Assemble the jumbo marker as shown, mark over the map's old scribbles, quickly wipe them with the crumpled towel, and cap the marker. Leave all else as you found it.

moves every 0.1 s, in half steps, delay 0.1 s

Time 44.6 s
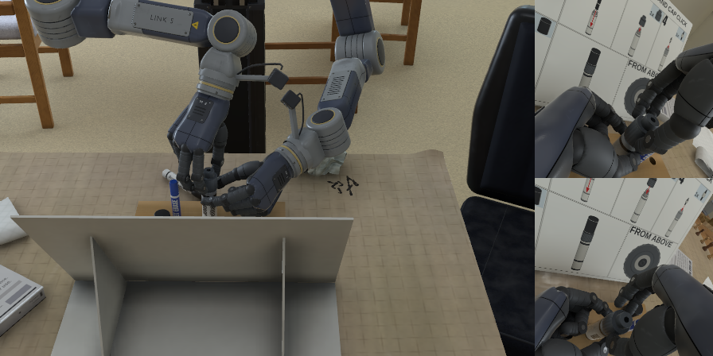C537 R475674476500600500458500409031t515523624i524570625m506568624r490543556l478541551e414620522 L476682476405531501501499600010t515472624i516438626m507455564r490457557l478459552e548669577

R501498503501386498500 Lt501493498i501507498
R501498503501390498500i500501500m500501500r500498502l500499502e414472529
R501498503499402497500t500499501m500502501r500498506l501498505e437458520 Lt501494499i501506499m500501501
R501496503499416497500r500499505l500499504 Lt501492498i501507498r500500501
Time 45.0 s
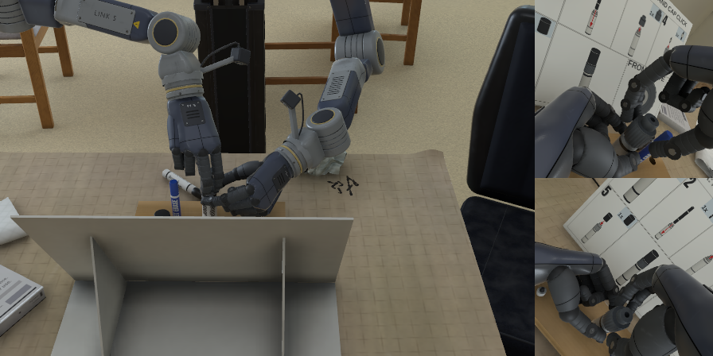C537 R475674477498600501539501408031t515524623i524570625m506569624r490541557l478541552e393616527 L476682476405531501501499600010t515472624i516438626m507455564r490458557l478459552e548669577

R500496500499426497500m501501501r500500503 Lt501491498i501509498r500499500
R501496498499430497500r500500502l500500502 Lt501493498i501508497m500499500r500500499
R501496498501432498500r500500502 Li500507498r500500499
R500498500501432498500r500500502 Lt500494499i500506498r500501500
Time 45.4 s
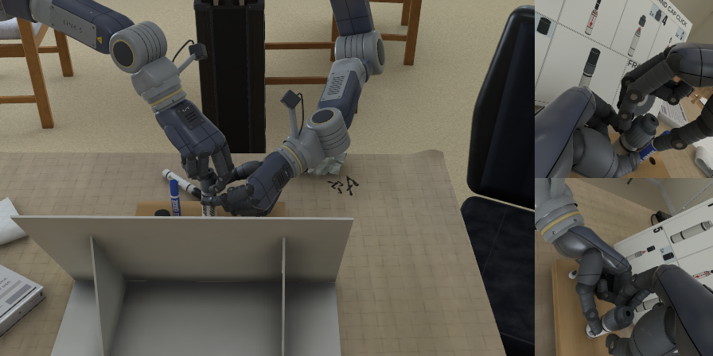C537 R475674476499600500585501448033t515523624i524571625m506570625r490541562l478540557e387613530 L476682476405531502501499600010t515472624i516438625m507455565r490458557l478459552e548669577

R501498503501428498500r500500502l500500502 Lt501491498i501508498r500500501
R501498503500418500500r500500502 Lt501488497i502511497r500499500
R502500501498410499500t500502500m500498500r500500503l501499502 Lt501489497m500500499r500499499l500499499
R502500501498404499500t500505500i500496501m500495500 Lt501490498i501510497r500499498
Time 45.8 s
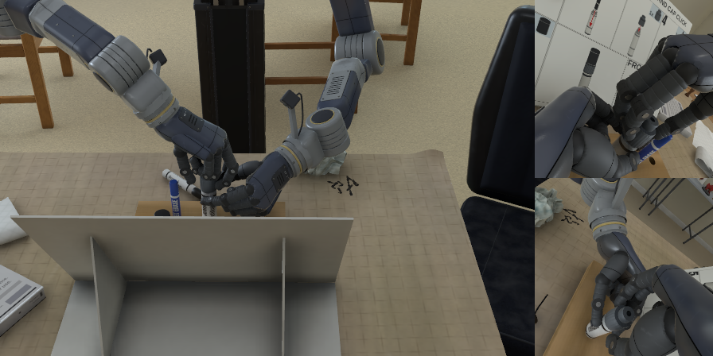C537 R475673476499600500600501496033t515523624i524571625m507570625r490541564l478540558e392618528 L476682476405531502501499600009t515471624i516438626m507455564r490457558l478459552e548669577

R501500503500396500500m500494500 Lt501491498i501509497
R500498504500422500500t500504500i500495500m500499500 Lt501492498m500500499
R500498504i499498499m500499499 Li501507498
R496498503499498502500t500508498i499495498m500495498r500500499
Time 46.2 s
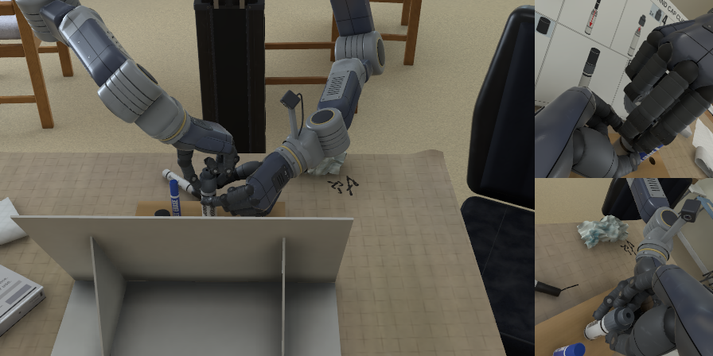C537 R475674476501600500584499554024t515528624i524567626m506567626r490541566l479539559e411617521 L476682476405531502501499600010t515472624i515439625m507455563r490457556l478458551e548669577

R496498503499506502500t501515496i499491498m499491497r500500497l500500497 Lt501491498
R496500503500534500500t502518494i499490497m499490496l501500497e462502510 Lt500490498i501509498
R497500501500576500500t502521493i498489497m499489496r500500497
R496498503500596500500i498489497r500500497l501501497 Lt501491498
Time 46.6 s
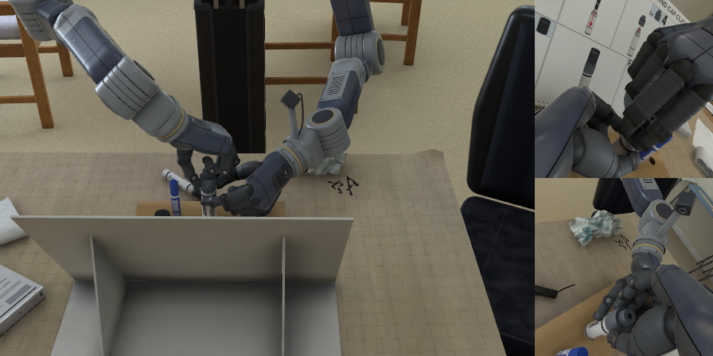C537 R475674476500600500592500538020t515530624i524565625m506565625r490541563l479539557e408617522 L476682476405531502501499600010t515471624i515438626m507455563r490457556l478458551e548669577

R498498504498596499500t503522491i498488496m500488495e418502535 Lt501493498i501508498
R499498502498592499500t503524491i498487496m500487495r500500497l500500498 Lt501496499i501506498m500500502r500501501l501501501
R499498502500582500500t502523491m500488495r500500497l500500498 Lt501497499i501505499m500501503r500501503l501501502
R501498503500574500500t501522492l500500498e475484510 Lt500498499i500504499m500501505r500502504l501501503
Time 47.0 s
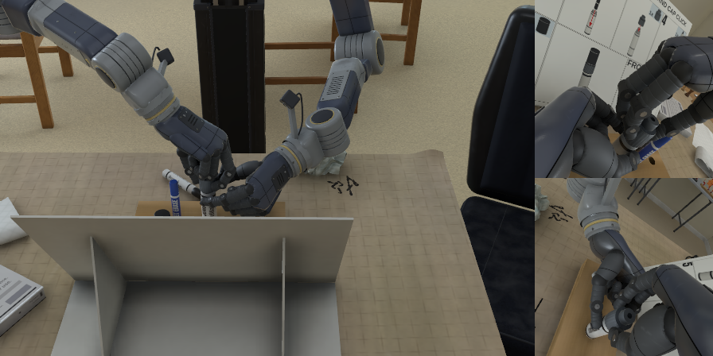C537 R475674476500600500595501470019t516531624i524565625m506564625r490540560l479539554e390618529 L476682476405531502501499600010t515471624i515437626m507455564r490457557l478459552e548669577

R501498503498570499500t501521493i498488497m500489496r500501497l500501498 Lt500497499r500501504l500501503
R501498503498570499500t501520493i499489497m500490496 Li501505498m499500503
R499498502500572500500t501519493l500501499 Lt500494499i501507498r500500501
R499498502500572500500t501518494i499490497m500491496r499501499l500501499 Lt500493499i501509498m500500499r500500499l501500499
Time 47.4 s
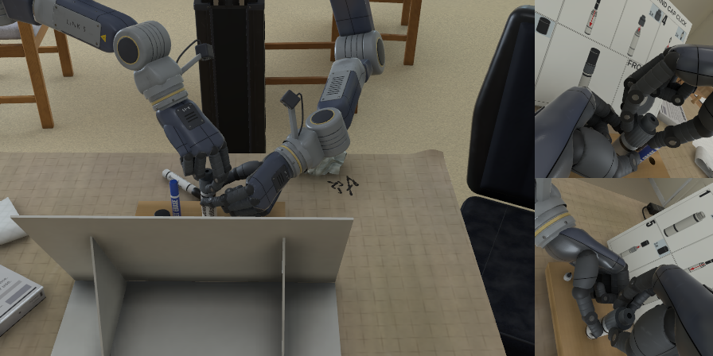C537 R475674477500600500567500426019t516531624i524565625m506565625r490541557l479540552e387614530 L476682476405531502501499600010t515471624i515437626m506456568r490459561l478460555e548669576

R502498501500578500500t500516495m500491497 Lt501488497i502513496m500500497r500499497l501499498
R502498501500594500500i498491497r500501499l500501499e560518474 Lt501488497i502514496
R502498501499606502500t500516495m500492497r500501499 Lt501492498i502511497m500500497r500499497l500499498
R500498500499612502500t500516495e601514467 Lt500493498i501509497m500499498
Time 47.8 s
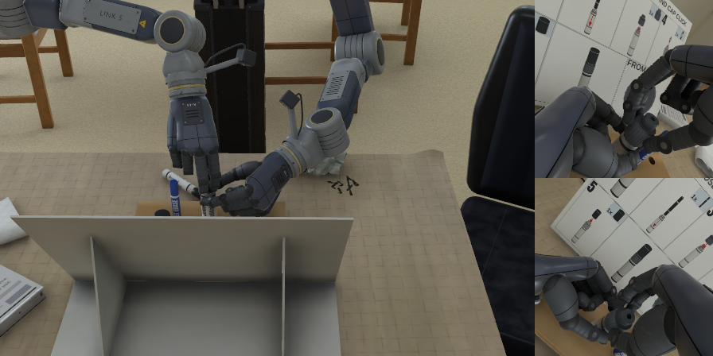C537 R475674477501600501509500400019t515530624i524565625m506564625r490542556l478542551e394617527 L476682476405531502501499600008t515470624i516437626m506456566r490458559l479459553e548669576

R499498502499614502500i498492498 Lt500494499i501508498
R499498502499616502500e613512482 Lt500495499
R499500502500616500500 Li501508498m500500501r500500501l500500501
R497500501502614501500m500493497e608502497 Lt500496499i501507498
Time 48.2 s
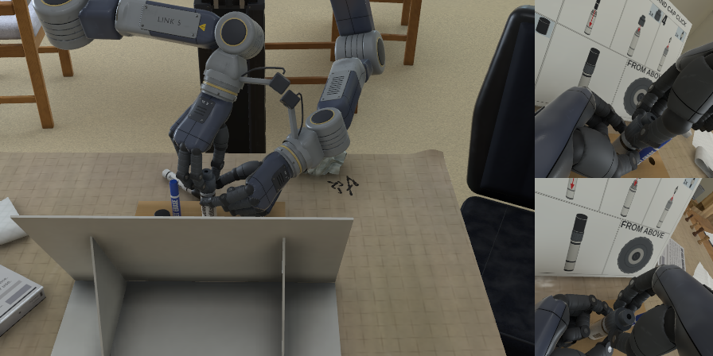C537 R475674476501600500423501436020t515529624i523564625m506564625r490543556l478542550e423621521 L476682476405531502501499600010t515471624i516437626m506455564r490458557l478459552e548668576

R497500505501596503500 Lt500497499m500501502r500501502
R497498505499552502500 Li500506498m500501503l501501502
R496498503 Lr500501502
Lt501492498i501507498
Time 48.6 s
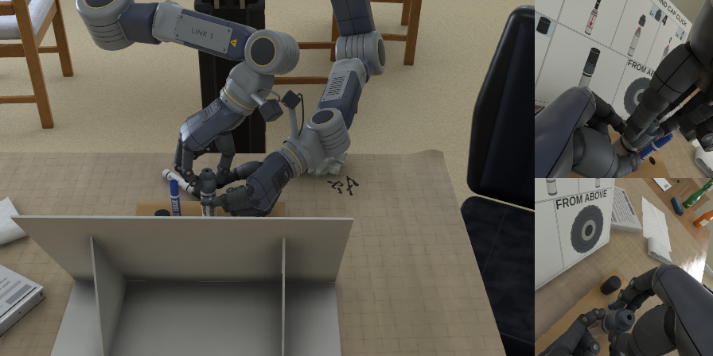C537 R476674477500600500403500476020t515529624i523564625m506564625r490543556l478542550e435621522 L476682476405531502502499600010t515472624i515437626m506457567r490459559l479460554e548669576

Lt501489497i502511497m500499499r500499499l500500499
R497498501500498500500t501510497i500496499m500496499 Lt501488497i502513497m500499498r500499498l500499498
R499498502500496500500t500502500i500499500m500499500 Lm500500497r499499497
R497498501500494500500t500499500i500501500m500501500 Lm500500497l500499498
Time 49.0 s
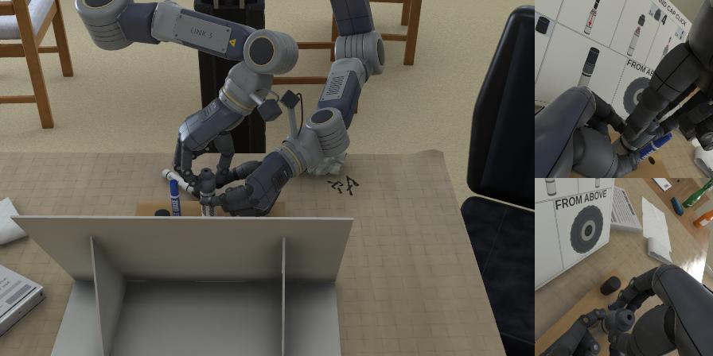C537 R475674477500600500403500475020t515529624i524564625m506564625r490543556l478542550e435621522 L476682476405531502502499600009t515471624i516438626m506456566r490458559l479459553e548669577

R497498501500492500500t500498500i500503500m500503500 Lt500492498i501509497m500499498r500499498
R497498501500476500500t500498500i500504500m500504500 Lt500494499i501507498
R499500502500436500500t500497499i500505500m500505500r500499502l500499501e444500497 Lt500495499i500505498m500500501r500500501l500500501
R498500504500400500500r500497503l501497503 Lt500496499i500504499m500501503l500501502
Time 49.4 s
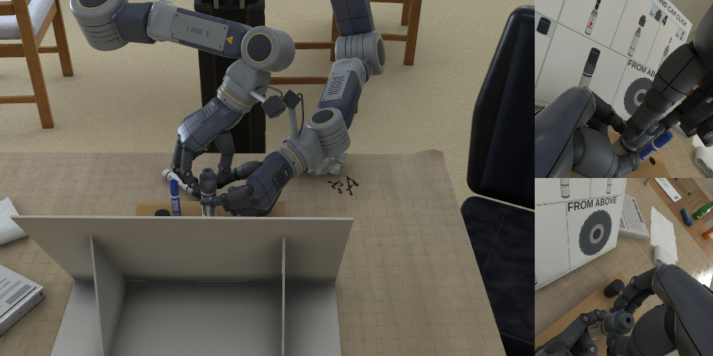C537 R475674476500600500408500460028t515524625i524568625m506567625r490543556l478542550e432621522 L476682476405531502501499600010t515472624i516438626m507455563r490457557l478458551e548669577

R498498504500388500500t500498499r500498506l500499504e391492504 Lt500496499i500503499m500501504r500501503l501501503
R498498504501386498500t500499500m500501500r500499504l500499503 Lt500495499i500505499r500501503
R498498504501386498500t500500501r500500503l501500505e387482521 Lt500494499i501506499m500500502
R500500504500386500500r500500502l501499504 Lt500493498i501507498
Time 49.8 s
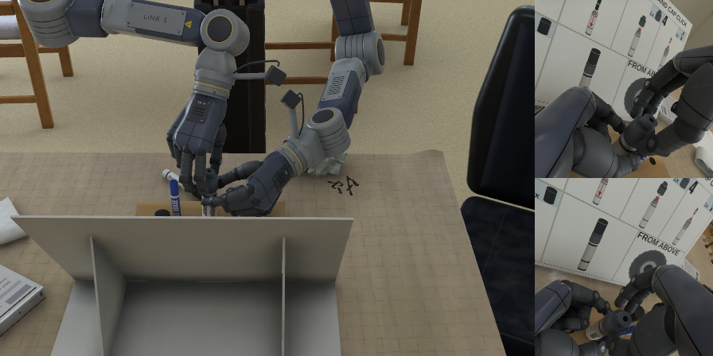C537 R475674476499600501479500402033t515522624i523570625m506570625r490540561l478539555e405619523 L476682476405531501501499600010t515472624i515437626m507456567r490459560l479460555e548669577

R501498503500388500500r500500502l501500504e406480532 Lt501495499i501506498r500500499
R501498503499396497500r500500502l500500502e425466526 Lt500496499i500504499
R499496502500410496500r500500502 Lt501495499i501505499r499500500
R500496500501422498500r500500502 Lt500491498i501508498m500500499r500500499
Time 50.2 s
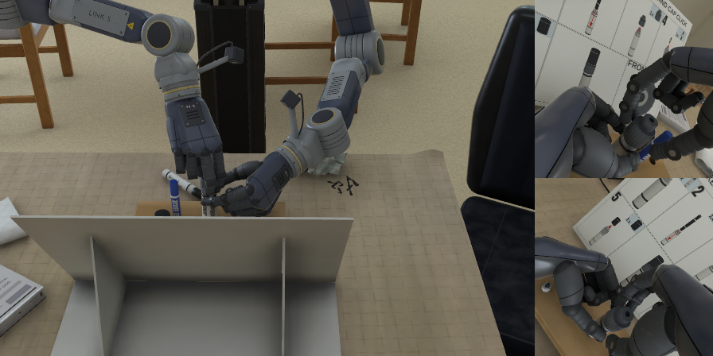C537 R475674477499600500546501411033t515522625i523570625m506570625r490540564l479539559e391615528 L476682476405531502501499600010t515472624i515437626m507456568r490459560l479460555e548669577

R501496498501428498500r500500502 Lm500500498l500500499
R501496498499432497500e493502505 Lt501493499r500499498l500499498
R503496499499434497500 Li501507498
R500498500501434498500 Lt501494499
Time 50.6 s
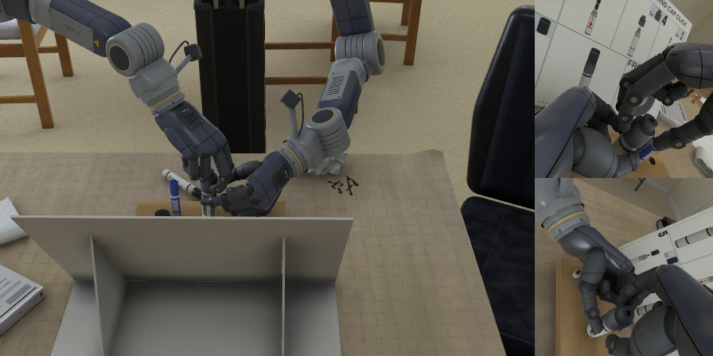C537 R475674476499600500588500453033t515523625i524571625m506570625r490540566l479539559e387613530 L476682476405531502501499600009t515472625i515438626m507456566r490458558l478459553e548669577

R501500503500426500500 Lt501495499i501505499m500500501r500500501l500501501
R501498503498416499500 Lt500496499i500504499m500500502r500501502
R501500503500408500500t500506499i500496500m500496500 Lt500497499i500503499m500500503r500501503l501501502
R501500503500400500500 Ll501501502
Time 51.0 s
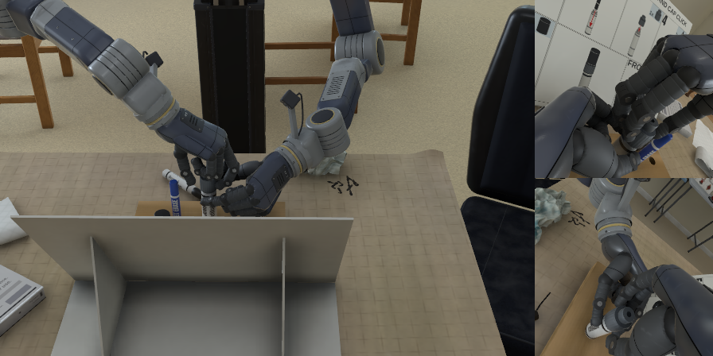C537 R475674476500600500600500503033t515523625i524570625m506570625r490540566l479539559e393618528 L476682476405531502501499600010t515472625i515438626m507456567r490458560l478460554e548669577

R501498503500402500500t500505500i500496500m500496500 Lt500497499m500500503r500501502l501501503
R501496503500440500500t500503500i500501500m500496500 Lt500494499i501505499l500500502
Rt500503500m500501500 Lt500490498i501508498m500500499r500500499l500499500
R496500503499502502500t501509497i499495498m500496498r500500499l500500499 Lt501489497i502510497m500500497r500499497l500500498
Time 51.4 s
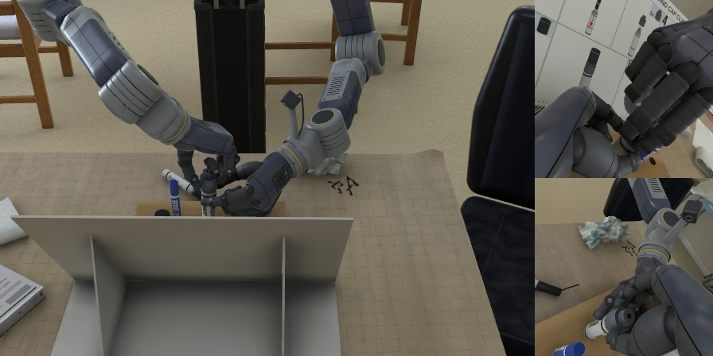C537 R476674476501600500584499555024t515528624i524568625m506566625r490540566l479539559e411617521 L476682476405531502501499600010t515472624i515438626m507456570r490460562l479460557e548669577

R496500503499514502500t502517494i499489497m500491496r500500497l501500497 Lt500491498i501509498l501499498
R496500503499550502500m500489496e442508518 Lt500492498i501507498m500500497r500499497l500499498
R497500501500588500500t502520493i499488497m500488495r500500497 Lt500493498l500499498
R496498503498598499500t502523492i498488497m499487495r500500497l500500498e407512539 Lt501495499i501506499
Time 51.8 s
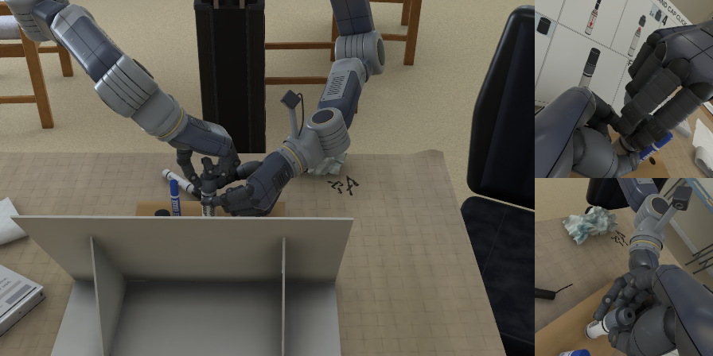C537 R475674476499600500598501522019t515531623i524566625m506566624r490540563l479539557e400619525 L476682476405531502501499600009t515471624i515438626m507456566r490458558l478459554e548669577

R498498504498594499500t503526490i498486496m499486494l500500498 Li501505499m499500500r500500501l501500500
R499498502498588499500t503529487i498485495m499485493r500500497l500501498e444482524 Lt500496499m499500502l500501501
R502498501498578499500t503529488i498484495m500484494r500500497l501501498 Lt500497499i500505498r500501502l500501502
R501498503498572499500t503527489i497485495m500485494l500501498e479482507 Li500504499m500500503r500501502l500501502
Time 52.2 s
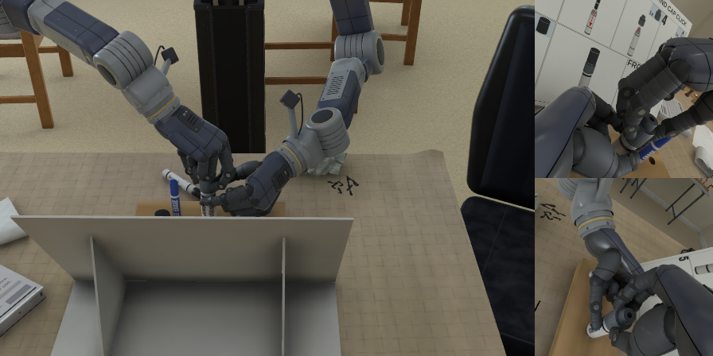C537 R475674476499600500593501464018t515532623i525565625m506565624r490540560l479540554e389617530 L476682476405531502501499600009t515471624i516437626m506456567r490458559l478460554e548669577

R501498503500570500500t503525490i497485496r500501498l500501498 Lt500498500m500500503r500501503l501500502
R501500503500572500500t503524491i497487496m500487495r500501498 Lt501494499i501508498m500500502
R499500502500572500500t502522492i498488497l500501498 Lt501493498i501510497m500500499r500499499l500500499
R499500502500576500500t502519493i498490497m500489496r499501499 Lt501495499i501508498m500500497
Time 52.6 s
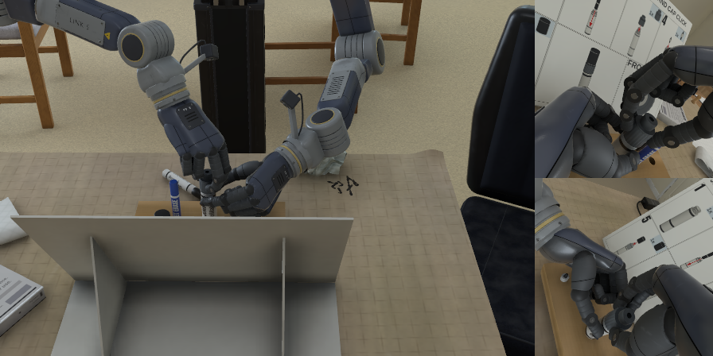C537 R475674477500600500557500418019t515531624i524565625m507565625r490541557l479541552e388615530 L476682476405531502501499600009t515471624i515437626m506456569r490459562l479460556e548669576

R500500500500588500500t502518494m499490496e549514477 Lt500496499i500506498m500500498
R500500500500602500500t502516495i498491498m499491497r500502499 Lt500495499i501507498
R500500500499610502500e592518467
R500500500499614502500 Lt500494499i501509498
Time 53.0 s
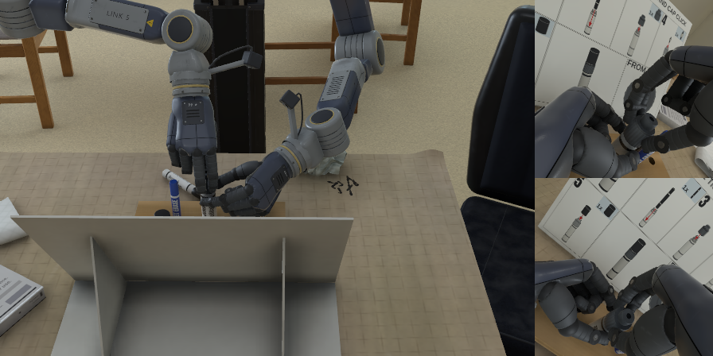C537 R475674476501600501498501400019t516530624i524565625m506564625r490542556l478542551e397618526 L476682476405531502501499600009t515471624i515437626m506456568r490458560l478460555e548669576

R499500502499614502500t501517495e612514477 Lm500500499r500500499l501499499
R499500502500614500500 Lt500495499
R499500502502614501500t501516495i499493498m500494498r499501500e612506495 Lt500496499i501507498
R498500504501612503500i499494498 Lt500497499i501506498m500500501
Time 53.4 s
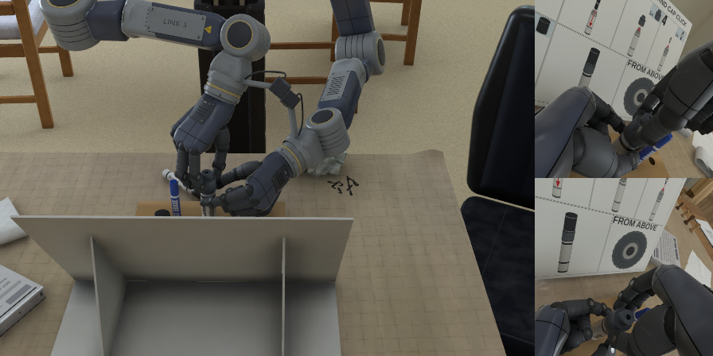C537 R475674476501600500423501436019t515529624i523564625m506564625r490543556l478542551e420621521 L476682476405531502501499600009t515470624i515437626m506456567r490458559l479459554e548669576

R497500505501576503500t501515495 Lt500498500m500500502r500500501l500501501
R497500505500530500500i499495498 Li501505499r500501502l500501502
Rt502516495 Lt500495499i500506499m500500502
Rt502513497i499496499m500496499 Lm500500501
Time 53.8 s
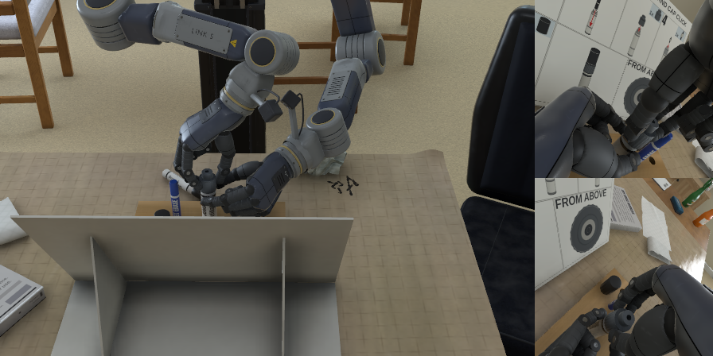C537 R475674477500600500403500476020t515529624i523564625m506564625r490543556l478542551e435622522 L476682476405531502502499600010t515472625i515437626m506456569r490459561l479460555e548669576

Rt502514496i499495499m500495498 Lt500496499i500505499
Rt502516496i499494499m500494498 Lt500497499i501504499
R497498501500498500500t501510498i500496499m500496499 Lt500498499m500500501r500500501l500500501
R497498501500496500500t500502500i500499500m500499500 Lm500500502
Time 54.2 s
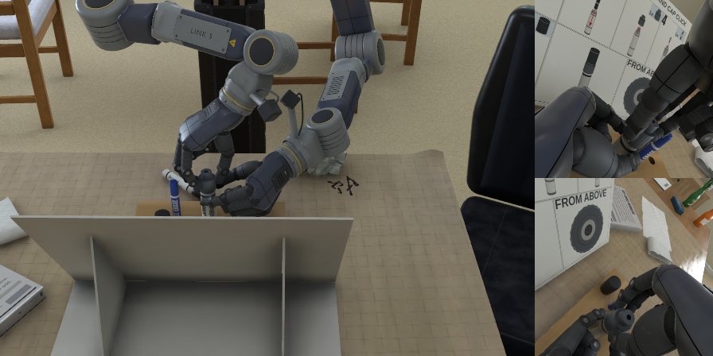C537 R475674477500600500403500475020t515529624i523564625m506564625r490543556l478542551e435622522 L476682476405531502502499600010t515472625i515437626m506456569r490459561l479460556e548669577

R497500501500494500500t500499500i500501500m500501500 Li500503499r500500502l500500502
R497500501500494500500t500498500i500503500m500503500 Lm500500502
R499500502500478500500t500497499i500505500m500504500 Lt500496499i500505498m500500501
R499498502500442500500t500497499m500505500e449496495 Lt501494499i501507498m500500499r500500499l501500499
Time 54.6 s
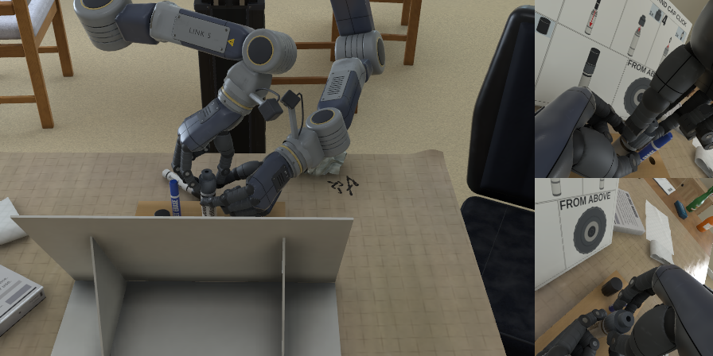C537 R475674476500600500405500470025t515526625i524566625m506566625r490543556l478542551e434622522 L476682476405531502501499600010t515472624i515437626m506457571r490459563l478460558e548669577

R498498504500412500500m500503500 Lt501491499i501509498m500500497r499499498l501500498
R496498503500402500500e406490501 Lt501487497i502511497m500500497r500500497
R498500504500400500500 Li502512497m500500497r500500497l500500498
R499498502500400500500e402486514 Lt500492498i501509498m500500497l500499498
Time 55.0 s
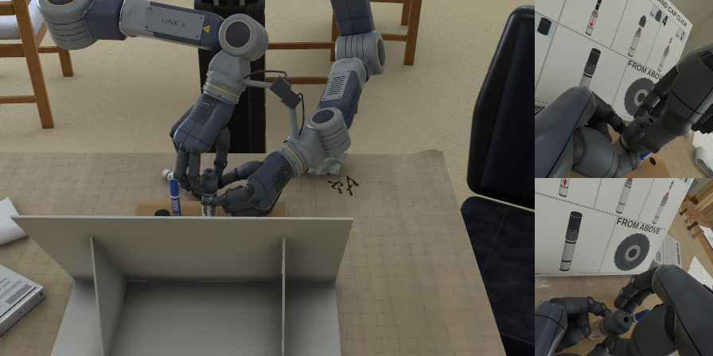C537 R475674476499600500442500419032t515523624i524569625m506570625r490543556l478542551e419621521 L476682476405531501501499600009t515471624i516438626m507456569r490459561l479460556e548669577

R501498503501400498500m500501500r500499502l500499501 Lt500494499i500507498m500500497r500500497l500499498
R501498503501400498500i500501500r500498503l500499503e406486528 Lt500496499i500506498m500499498r500499498l500499498
R499498502499402497500t500500501r500498506l500498506 Lt501496499i501505499m500499500r500499500l501500500
R499498502499408497500r500500504l501499505e433482527 Lt501497499i501503499m500500502r500500502l500500501
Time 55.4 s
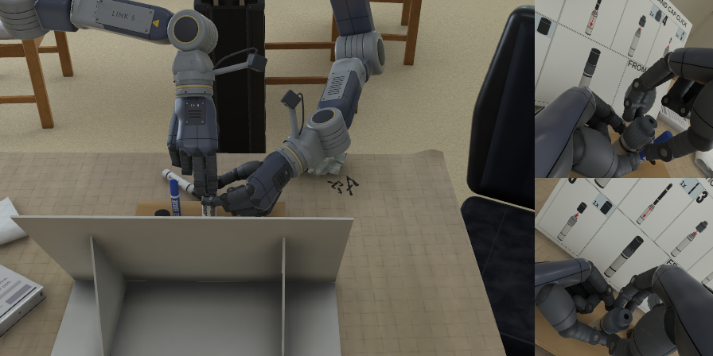C537 R475674477499600501513501401032t515523624i524570625m506570625r490542559l478540553e398618525 L476682476405531502501499600010t515472625i515438626m507456566r490459558l478459553e548669577

R499498502501414498500r500500503l501500502e452464516 Lt500497499m500501503r500500503l500501502
R500496500501424498500r500500502l501500502 Li500503499m500501504r500501503l500501503
R501496498499432497500r500500502l500500502e484484505 Lt500496499
R501496498499434497500t500504500i500497500m500497500r500499504l500499503 Lt501492498i501507498
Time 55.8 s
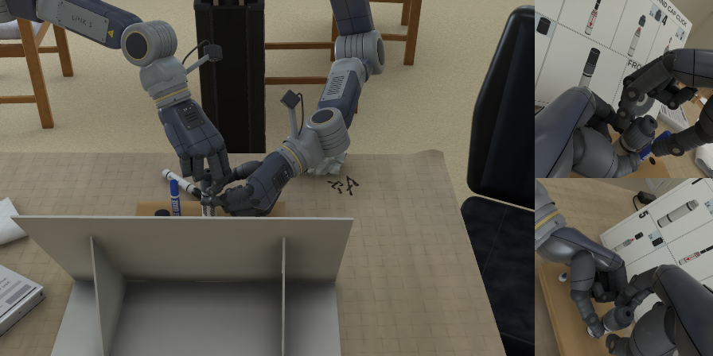C537 R475674477499600501568501427032t515523625i524570625m506571625r490541563l479540557e387612529 L476682476405531502501499600010t515472624i516438626m507457569r491459562l479460556e548669577

R500496500499432497500t500506500i500495500m500495500r500499503 Lt501491498i501508498m500499498r499499498l500499498
R500498500500430500500t500506500m500495500 Lt501491498i501509498m500500497
R501498503500436500500t500506500i500501500m500495500 Lt501490498m500500497r500500497
R501498503500462500500t500505500i500501500m500495500 Lt501491498m500500497r500499497l501499498
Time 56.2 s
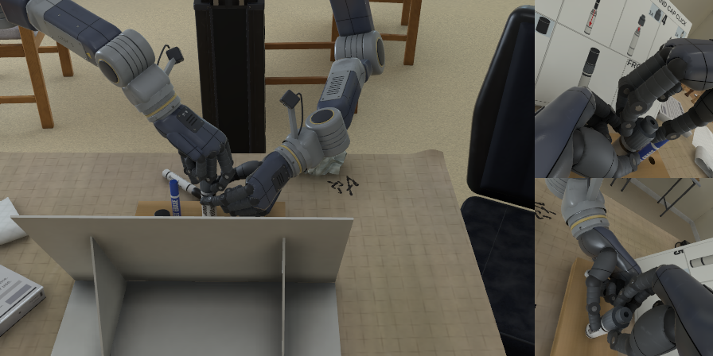C537 R475674476500600500595500469023t515528625i524568626m506566625r490540566l478539559e388615530 L476682476405531502501499600009t515472624i515439626m507456568r490459560l478460555e548669577

R501500503500490500500t500501500i500498500m500499500 Lt501492498i501506498
R501500503500504500500t501513496i499491498m500494497r500500499l501501499 Lt501494499i501504499
R498500504500512500500t502526490i498485496m500488494r500500497l501500497 Lt501491498i501507498m500500501r500500501l500501501
R499500502500532500500t504535484i498482494m499484492l501500497e485482504 Lt502480494i503517494
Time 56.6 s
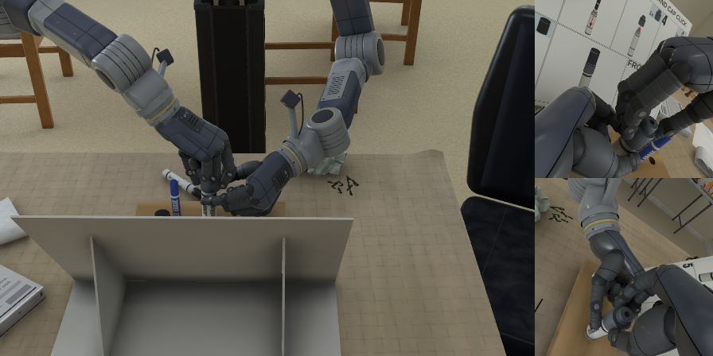C537 R475674476500600500597500477020t515531625i524567626m506564625r490540566l479539559e390617529 L476682476405531502501499600010t515472624i516438626m507456565r490458558l479459553e548669577

R499498502500556500500r500500497l501500497 Lt503469488i505528487
R500498504500566500500t503528488i497484495m500486494r500500497l501500497e482474505 Lt504465485i506533483m500499498r500499499l500499499
R500498504497568501500t503526489i497485495 Li506534483r500499498l500499498
R501500503499568502500t504529487i496483494m500485493r500500497l500500498 Lt504466485i506533483m500499497
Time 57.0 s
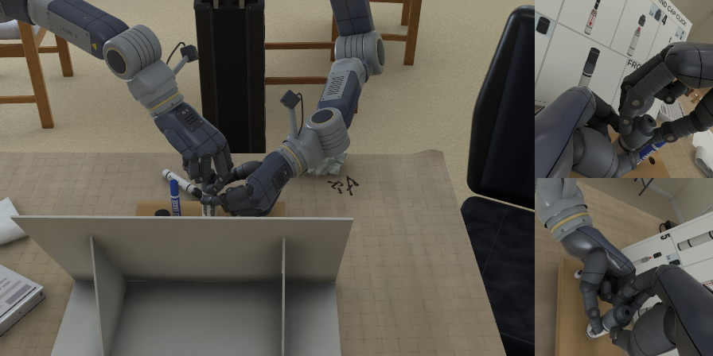C537 R475674476500600500580500440017t515533624i525567626m506564625r490540562l479539555e387613530 L476682476405531502502499600007t515470624i516440625m507456565r490458558l478459553e548669577

R501500503500568500500t505531486i496481494m499484493l500500498 Lr500499498l500500498
R501498503500574500500r500501497l500501498 L502498501
R500498500500586500500r500501497
R500500500500596500500l500501499e568516471
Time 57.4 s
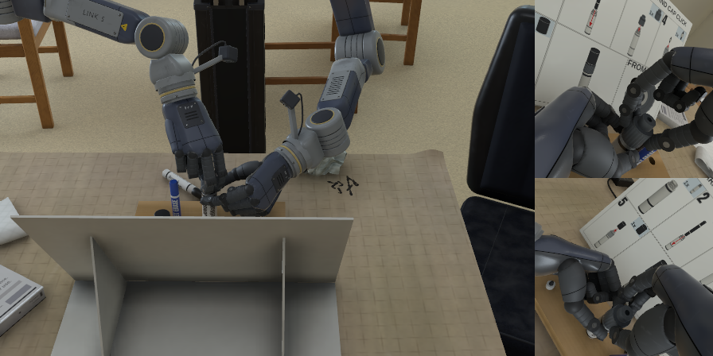C537 R475674477500600500538500407017t515533624i524568626m505563625r490541558l479540553e389612528 L476682476405531502501499600007t515469624i516439625m507455563r490457556l478459551e548669576

R500500500500606500500
R500498500499606502500t503531485r500501499l500501499
R499498502499586502500e586512480
R497498501501566503500
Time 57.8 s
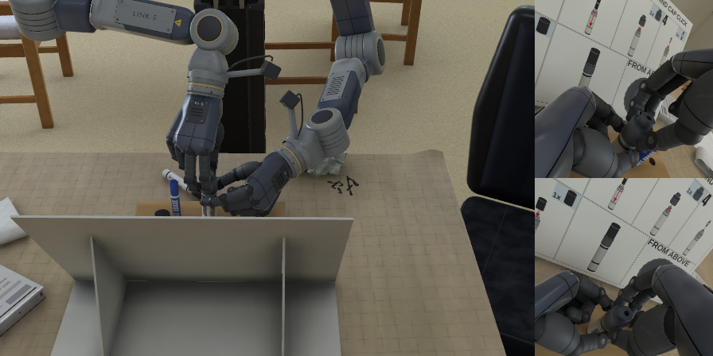C537 R475674477500600500459500409017t515532624i524567625m505562625r490542557l478541551e410617522 L476682476405531502501499600007t515469624i516438626m507455563r490457556l478459551e548669576

R497498501502558501500t504532485m501486493r499501499l500501500
R497500501500558500500
R497500501500556500500e554502495
R497500501502550501500
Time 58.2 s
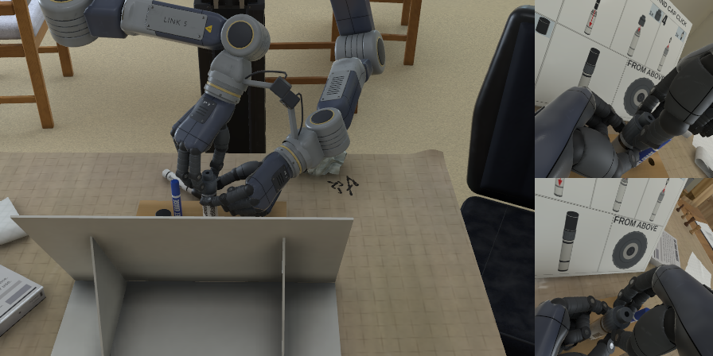C537 R475674477500600499428500431016t511532624i524565625m506562624r490542556l478542551e419619521 L476682476405531502501499600007t516469624i516438626m507455563r490457556l478459551e548668576

R497498501502530501500t509533485i497484494
hold
hold
Rt508524492i498489497m499490496 Lt502476491i504525489
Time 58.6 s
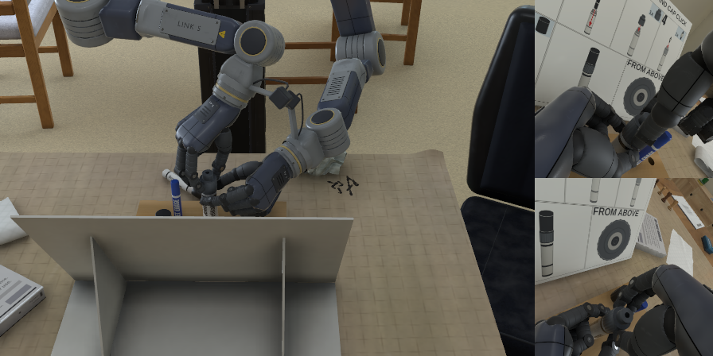C537 R475674477499600500417499445016t510532623i524564625m506562624r489543556l478542551e426619520 L476682476405531502502499600007t516469624i516438626m507455563r490457556l478459551e548669576

Rt502507498i500497499m500497499 Lt501493498i501508498
Rt500499500i500501500m500501500 Lt500501500i500499500
Rt500498500i500502500m500503500 Lt500502500i499498500
Rt500498500i500503500m500504500 Lt500503500i500498500
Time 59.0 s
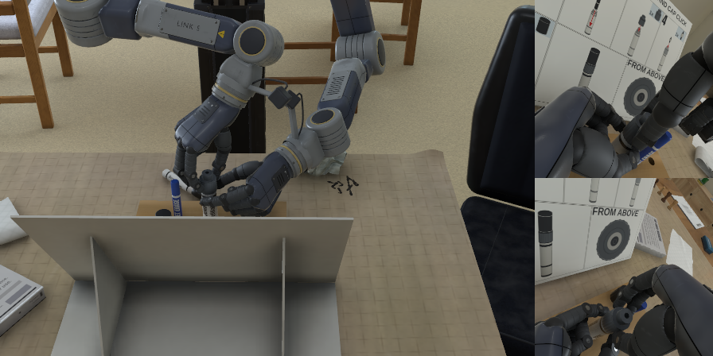C537 R475674477499600500417499445020t510529624i524566625m506563625r489543556l478542551e426619520 L476682476405531502502499600010t516470624i516436626m507455563r490457556l478459551e548669576

Rt501496500i500504500m500505500r500500501 Lt500504500i500496500m500500501
Rt503493500i500505500m500505500r500498503l500500503 Lt500506500i500494499m500499503r500500503l501502503
Rt504495500i500502500r500498506l501498505 Lt499504500i499495499m499500506r500502506l501502505
Rt504498500r500499504l501498506 Li499498499m499500506r500504505
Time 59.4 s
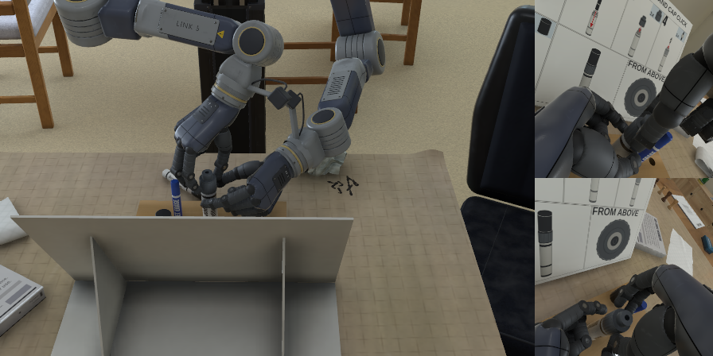C537 R475674476499600500417500445031t511524624i524571625m506568625r490541558l478542553e426619520 L476682476405531501501499600018t516475624i516431626m507455565r490457558l478460553e548669577

Rm500501500 Lm500501505r500502505
R499498502r500500502 Li500501500r500502503l500500502
R499492502500490500500l500500502 L505496503m500500502r500500502
R499484502500478500500t501498500i500502500m500503500r500500502 L513494502t500503500i500497500m500500502r500500502l500500502
